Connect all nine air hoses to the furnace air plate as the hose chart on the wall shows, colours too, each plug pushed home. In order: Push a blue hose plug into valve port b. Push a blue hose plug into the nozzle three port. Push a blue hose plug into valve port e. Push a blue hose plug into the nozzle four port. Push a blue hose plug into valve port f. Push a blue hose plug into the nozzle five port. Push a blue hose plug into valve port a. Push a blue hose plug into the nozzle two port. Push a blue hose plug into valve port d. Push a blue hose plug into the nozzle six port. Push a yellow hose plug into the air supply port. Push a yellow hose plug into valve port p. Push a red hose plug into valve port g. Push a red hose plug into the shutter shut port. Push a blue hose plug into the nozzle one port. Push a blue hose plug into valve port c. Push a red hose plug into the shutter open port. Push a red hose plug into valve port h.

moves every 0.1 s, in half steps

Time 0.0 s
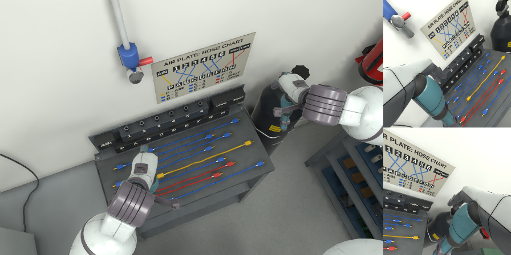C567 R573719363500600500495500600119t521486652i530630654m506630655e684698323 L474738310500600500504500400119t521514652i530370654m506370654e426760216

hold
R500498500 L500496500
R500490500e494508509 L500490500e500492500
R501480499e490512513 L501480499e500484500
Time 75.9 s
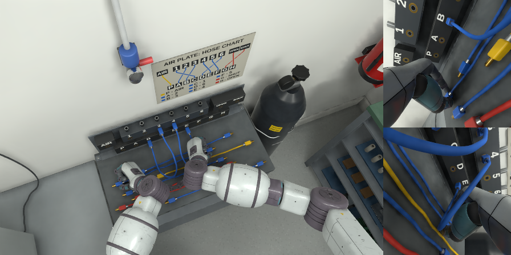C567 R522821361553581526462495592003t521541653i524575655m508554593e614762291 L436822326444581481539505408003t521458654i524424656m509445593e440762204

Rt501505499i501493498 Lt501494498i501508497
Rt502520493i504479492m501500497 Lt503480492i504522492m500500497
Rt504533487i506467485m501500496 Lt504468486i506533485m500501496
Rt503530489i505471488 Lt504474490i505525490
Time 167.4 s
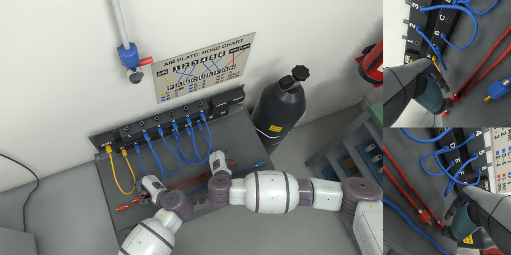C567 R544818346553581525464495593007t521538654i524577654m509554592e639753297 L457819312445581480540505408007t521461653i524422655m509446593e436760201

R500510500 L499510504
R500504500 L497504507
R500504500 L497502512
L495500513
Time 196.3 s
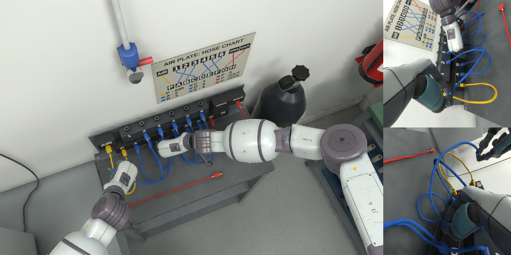C567 R479810364475581554407495465000t520544652i524573655m509556578e610708323 L439777324451581533450505413001t523457653i524426654m509444578e404717182

R495500517
R494500519
R496502520498502499500
R496502522
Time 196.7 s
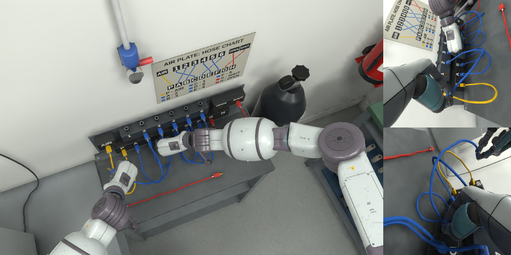C567 R478810366475581553407494465000t520544652i524573655m509555578e608706324 L439777323451581533450505413001t523457653i524426654m509444578e404717182

R496502526
R499504502500500500500
R502504501500502500500
Lt501484495
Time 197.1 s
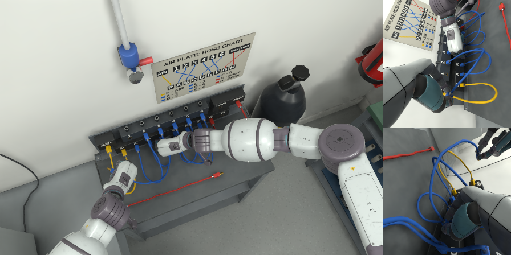C567 R478810366475580554406494465000t520544652i524573655m509555578e609708323 L439778324451581533450505413001t523457653i524426654m509444578e404717182

hold
hold
hold
R502500512499502497500
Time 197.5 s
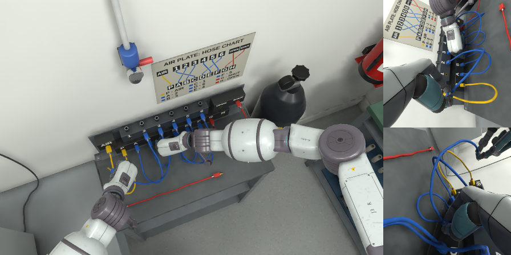C567 R478810366475580554406494465000t520544652i524573655m509555578e609708323 L439777324451581533450505413001t522457653i524426654m509444578e404717182

R500500515
R498500521499504497500
R498500527
R498502532
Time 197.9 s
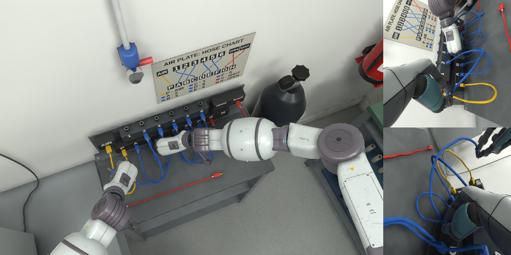C567 R478810366476581554406495466000t521544652i524573655m509556578e608706323 L439777323451581533450505413001t522457653i524426654m509444578e404717182

R497502535501504498500
R497502533501506498500
hold
R503502520
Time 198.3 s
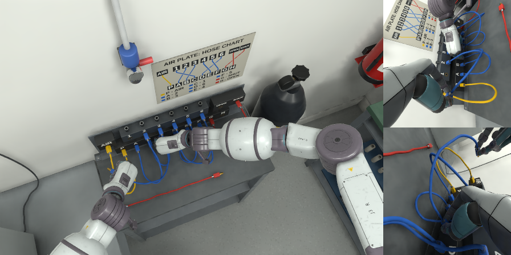C567 R477810367477581554406495467000t522545652i525573655m509555578e607707323 L439777323451581533450505413001t522457653i524426654m509444578e404717182

R503502514499504497500
R503502514
hold
R503502514500504500500
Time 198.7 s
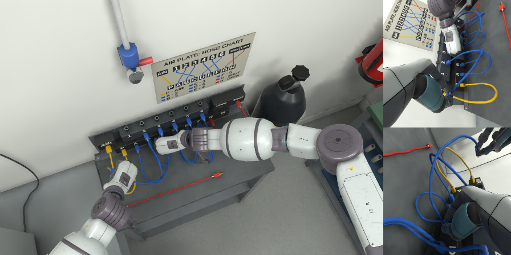C567 R477810367478581554405495468000t521545652i524573655m509555578e608708323 L439777324451581533450505413001t522457653i524426654m509444578e404717182

hold
hold
hold
Rt505535485
R504500510t504527490i505472488m500500502
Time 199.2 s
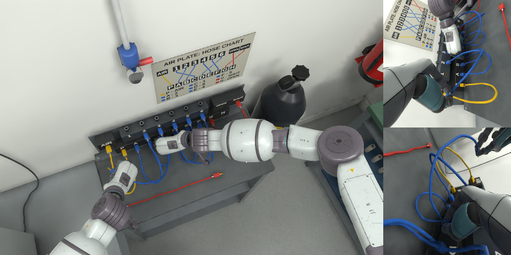C567 R477810367478581554405495469000t521544652i524573655m509555578e609710323 L439777323451581533450505413001t522457653i524426654m509444578e404717182

R503498508t502509497i501489496m500499508
R506494502t501496501i500502500m500499513
R507484494t501494501i499504500
R510472485t502494501i500503500m499501509 L500500500500502500500
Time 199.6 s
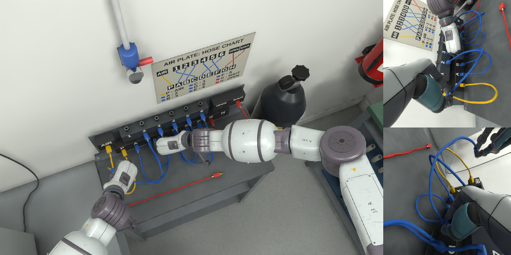C567 R478808366478581555405495469005t521541653i523578655m509554590e611711322 L439778324451581533450505413001t522457653i524426654m509444578e404717182

R514452471t501496500m499501506 L501498498499508502500
R516438461t500499500m499501505 L501498498499514504500
R519422452i500499500m500500502 L501498498497520503500
R527416448 L501500498497524503500
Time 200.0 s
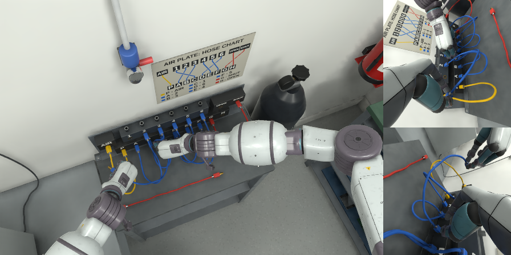C567 R482795358479581555405496469008t522538653i524578655m508555597e620709323 L439778324453580537441503420001t522457653i524426654m509444578e403714182

R540422454499506502500 L504500500496526505500t502482494i503518493
R555438466498510499500m500499498 L510504502496526505500t501483494i502517494
R572458486498516499500m500499497 L519506507494524504500t502482494i503518494
R585468504500522500500e582504483 L526506510494522504500t502483494i503517494
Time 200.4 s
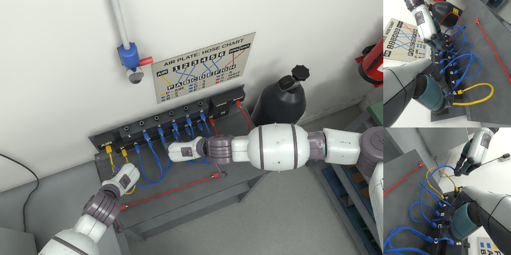C567 R494783352484581556403496478007t521538653i524577655m508554594e635708321 L442778325457580543427498431001t522457653i524426655m509444578e402710183

R598482513500528500500e587510477 L532508513497520503500t502480493i503520492
R604486520500530500500m500500499e586510474 L533508513497520503500t501484495i502517494
R607488523500532500500 L533508513497520503500
R607490523500532500500 L533508513497518503500t502484495
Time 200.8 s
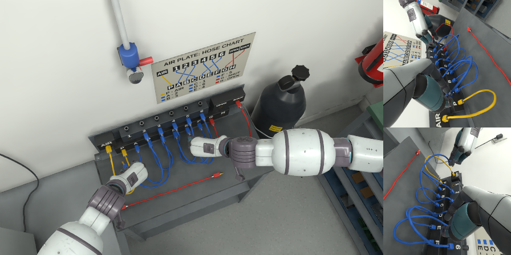C567 R517780356496581558400495500007t521538653i524577655m508554593e653710316 L450780328462580547418494443001t521457653i524426654m509444578e402709188

R607488523500530500500 L533510513497518503500
R605488523501530498500e570492470 L531508515497518503500
R597490522501528498500e561488473 L529508520497518503500
R584490521501526498500e551490475 L522512526497516501500
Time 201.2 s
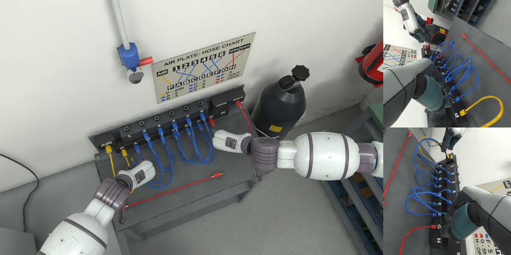C567 R538778361508581558402495520007t521538653i524577655m508554593e669709309 L456783331466580550412491454001t521457653i524426654m509444578e404709195

R567494516500520500500e539494479 L507514542497512501500
R545496512500514500500 L496516552497508501500
R523498507501508498500 L484514561e516500552
R509500504 L478514560500502500500e515500549
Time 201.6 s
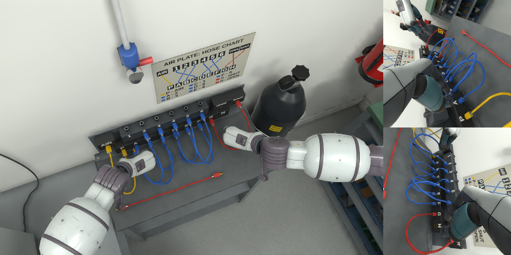C567 R547777363513581557404495529007t521538653i524577655m508554593e675708306 L455786343468580550410490458001t521457653i524426654m509444578e407709205

L480510550t502482494i503518493
L485508537t503478493i504522492
R500496500500500500500 L490500526t504475491i505525490
L496500516t503481494i503519493m500500499
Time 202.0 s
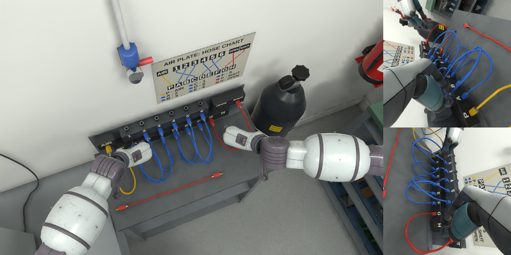C567 R547777363514581557404496529007t521538653i524577655m508554593e675708306 L452787350468580550409490459001t521456653i527427655m509444578e409710211

Lt502484495i501516494
Lt503484495
hold
hold
L497500501
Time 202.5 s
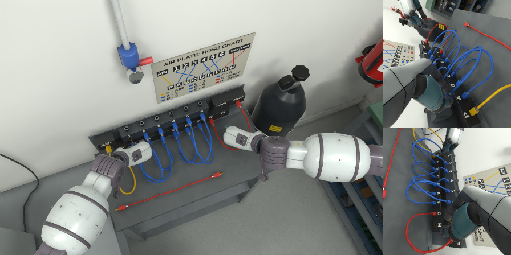C567 R547777363514581557404496529007t521538653i524577655m508554593e675708306 L452788350468580551409490459001t521457653i524426654m509444578e409710212

L494502504498502499500
L491502507
L493502508
L494502509
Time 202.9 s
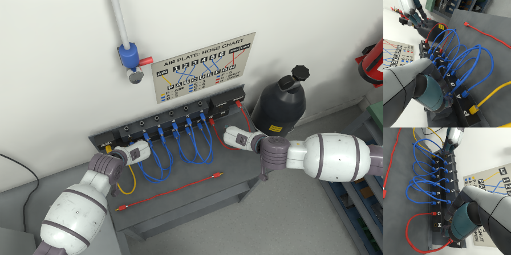C567 R547777363514581557404496529007t521538653i524577655m508554593e675708306 L450788351469581550409490460001t521457653i524426654m509444578e410711213

L497500507
L497498507
L496500509
L496500511
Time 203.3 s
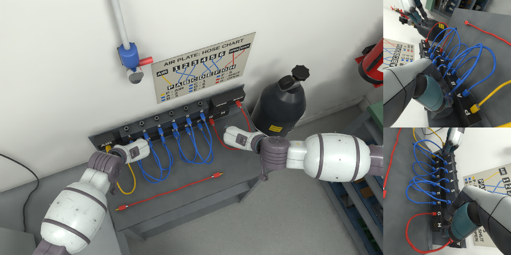C567 R547777363514581557404496529007t521538653i524577655m508554593e675708306 L450788353469581550409490460001t521457653i524427654m509444578e411711214

L493500512t504482494i503518494m500500501
L490500513t504478492i504521492
L490502515t504474490i504525490
L490502513t505469487i505530486
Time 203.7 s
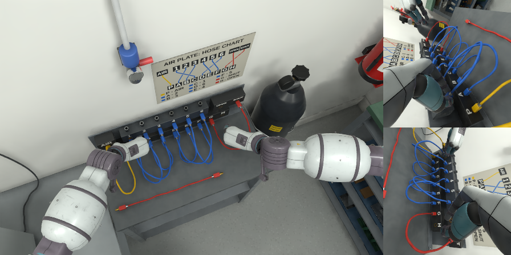C567 R547777363514581557404496529007t521538653i524577655m508554593e675708306 L449788355469581550409490460001t522456653i524427654m509444578e411711216

L488500514t505466485i507533484
L486500518t505465484i507535483
L486502520
L482502523t504464484i507534484
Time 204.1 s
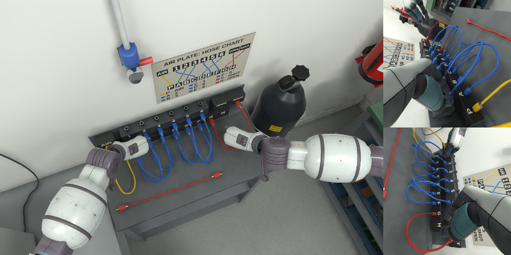C567 R547777363514581557404496529007t521538653i524577655m508554593e675708306 L449788356469581550409490460000t523456653i524427654m509444578e412712217

L498504499500498500500
hold
hold
hold
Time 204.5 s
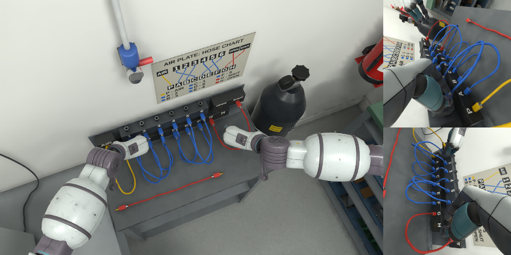C567 R547777364514581557404496529007t521538653i524577655m508554593e675708306 L449788356469581550409490459000t521456653i524426654m509444578e412712216

hold
hold
L496498499t503480493i504520493
L497496497502500501500t500498500i500502500
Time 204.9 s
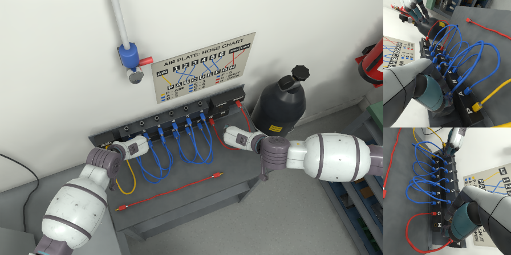C567 R547777363514581557404496529007t521538653i524577655m508554593e675708306 L449788356469581550409490459000t521456653i524426655m509444578e412712216

L500492494t500501500i500499500
L504484489
L508472480500498500500t500501499
R500500496500502500500 L512464470500496500500i500501499
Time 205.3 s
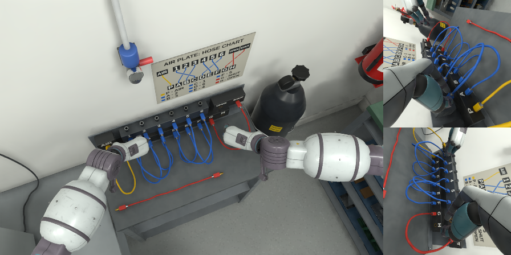C567 R547777363514581557404496529007t521538653i524577655m508554593e675708306 L449785354469581550409490459003t521457653i524424655m509444579e410710214

R500500489500506500500 L513466458500490500500t500504500i499499500m500501502
R498502484500512500500 L509472445503482499500m500499505
R498502478500516500500 L505482435503474499500t501503501m500500506
R497502469500520500500 L499492426503468499500i500499500m500501510
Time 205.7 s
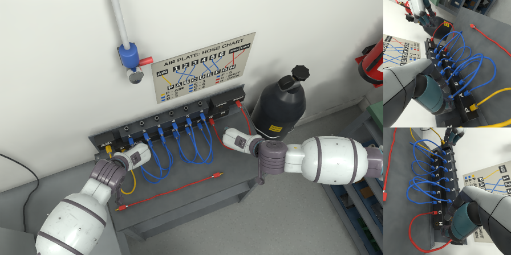C567 R547778360518581555407496536007t521538653i524577655m508554593e674711306 L451779343463580547415491448007t521460653i523423655m509444583e406708204

R498504467501524498500 L496500423503464499500
R497504464503524499500 L494504422503462499500m499500504
R497504464503524499500 L492504423504460500500m499500503
R497504464500526500500 L492504423504460500500
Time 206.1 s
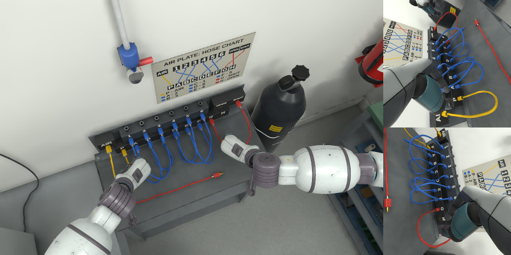C567 R547778353527581552414495551007t521538653i524577655m508554593e670716306 L449779326452580537432493427007t521461653i524422655m508445590e404713190

R498504467500526500500 L492504423505460498500m500500502
R498506467501526498500e464522509 L491506425504460500500m500500502e499514454
R496508466501524498500e460522510 L490508427504458500500e500512461
R496512468501524498500e458528507 L488512433504458500500
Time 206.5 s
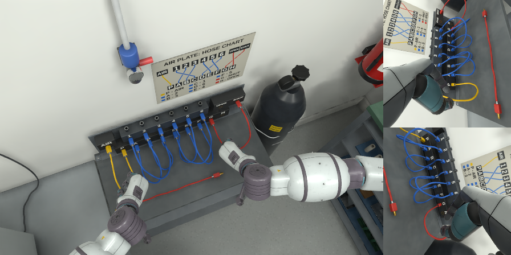C567 R547779346535581546425495566007t521538653i524577655m508554593e663721308 L447780310444579525456497410007t521461653i524422655m508445593e403716179

R496522468501526498500e457536504 L483524439503460499500
R495532470501526498500e454538501 L478534448503460499500
R493540474501526498500e453540498 L470542456502460501500
R493546475501526498500 L466548461502460501500
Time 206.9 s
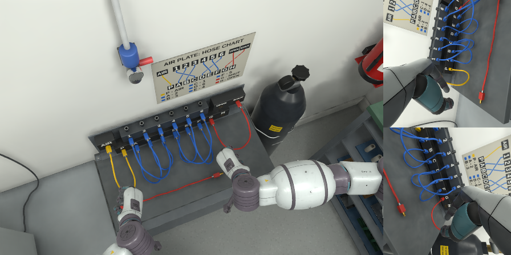C567 R547785339543581539438495579007t521538653i524577655m508554593e655729308 L442786298440580511483501401007t521461653i524422655m508445593e404720174

R491550473501524498500 L465552464502460501500
R493550474501524498500 L464552466503460499500
R493550475501524498500 L467552465503460499500
R493552475501524498500e457542489 L467554465503462499500
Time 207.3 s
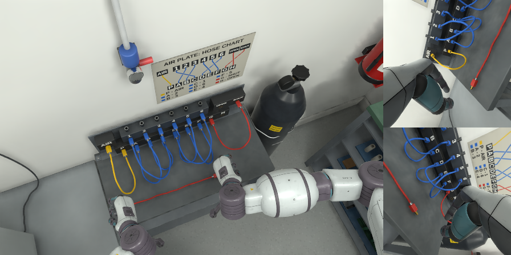C567 R546796333550581530453495588007t521538653i524577655m508554593e646739305 L435796289441580495512503401007t521461653i524422655m508445593e407727172

R492556482502520501500e461538489 L469560475502466501500
R493564491500516500500e467536485 L471566486502472501500
R491566505501512498500e472530484 L477568504500482500500
R488560519e475522488 L478562522500490500500
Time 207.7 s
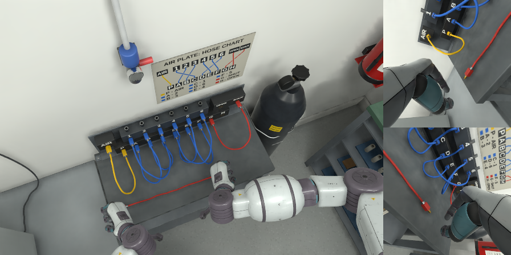C567 R544808331554581524465495594007t521538653i524577655m508554593e638746303 L429809286443581485532505405007t521461653i524422655m508445593e410734173

R483550526500502500500e479514494 L487552538
R479534526e478510500 L495536545
R473514519e475504503 L509516547
R470506510 L524506542500500500500
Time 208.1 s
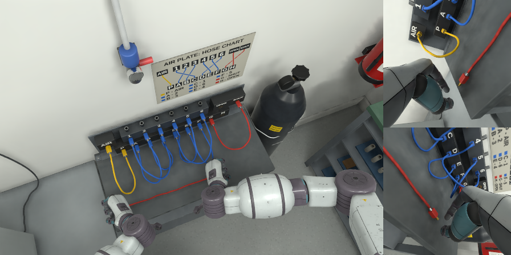C567 R540816336554581523466496594007t521538653i524577655m508554593e633749302 L428817294443581483534504406007t521461653i524422655m508445593e414740181

R464498498 L537498532
R465500490 L545500522e518518535
R467500487 L546500519e516516530
R472500489 L540498518e516514526
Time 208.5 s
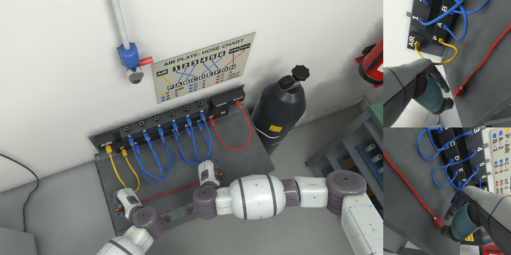C567 R533816335554581523466495594007t521538653i524577655m508554593e626750302 L436817300443581483534504406007t521461653i524422655m508445593e418743188

R480500492 L530500512
R487500495 L519500507
hold
L504500501
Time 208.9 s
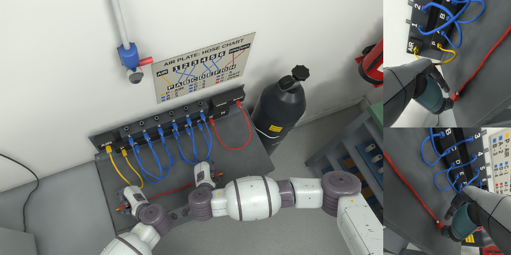C567 R530816334554581524466495594007t521538653i524577655m508554593e623751301 L441817302443581483534504406007t521461653i524422655m508445593e420745191

L500500500
hold
L500502500
R498506499 L504508500
R499514497 L506516500500502500500
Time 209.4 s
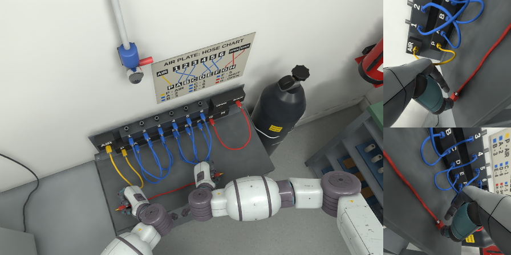C567 R530817334554581524466495594007t521538653i524577655m508554593e623751301 L441818302443581483534504406007t521461653i524422655m508445593e421746191

R499520497500498500500 L504520500
R500518500 L502520501
R500516500 L500516500
R500512500 L500512500
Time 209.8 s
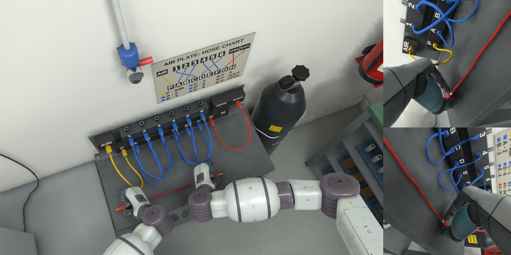C567 R530821333554581524465495594007t521538653i524577655m508554593e623752300 L441822302443581484533504406007t521461653i524422655m508445593e422747191

R500508500 L500506500
R500502500
hold
Li499501500
Rt500502500i500498500 Lt500498500i500501500
Rt500506500i500494500 Lt500495500i500505500
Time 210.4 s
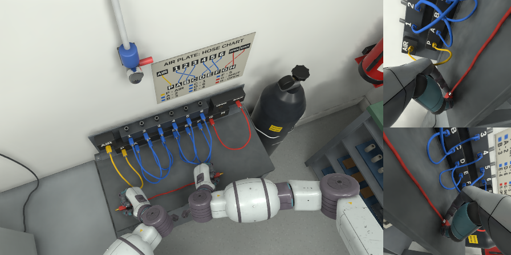C567 R530821333554581524465495594006t521539653i524577655m508554593e623753300 L441822302443581484533504406007t521461653i523423655m508445593e422748191

Lt500495500i501505500
Rt500503500 Lt500495500i501505500
Rt502515495i503484495m500500498 Lt501492498i501508498m500500499
Rt503530489i505470488m500499496 Lt503477492i504523492m500500496
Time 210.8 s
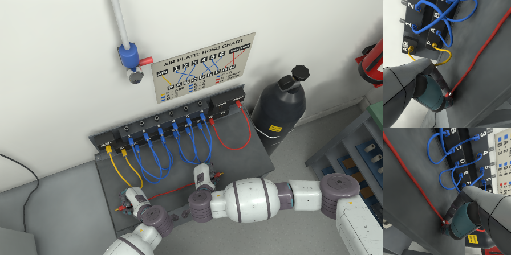C567 R530821333554581524465495594001t521542654i524574656m508554593e623753300 L442822302443581484533505406002t521458654i524426656m508445593e422748191

Rt505540482i508461480 Lt504464485i506535484
Ri506461480m501500496 Lt505461482i508538481m500500496
Rm501500496 Lt505462483m500500496
Rm500500496
